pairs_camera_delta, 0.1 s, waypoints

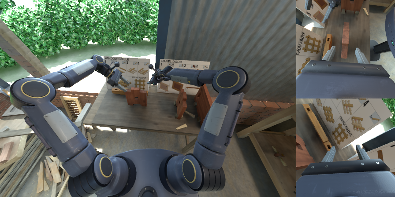R 22 -155 788, -40 -3 92, 51 -84 19, 67. L -152 -84 685, 63 53 57, -9 78 -62, 65. Base. Camera 719, 0 -62 -78

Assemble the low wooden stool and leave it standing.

R: position x=-22 y=+4 z=+15 rotation rx=-4.7 ry=-1.5 rz=-2.3 grip=+1 | L: position x=+2 y=+1 z=+3 rotation rx=+0.2 ry=+0.4 rz=+0.0 | base forward=+0 left=+0 turn_left=+0.0
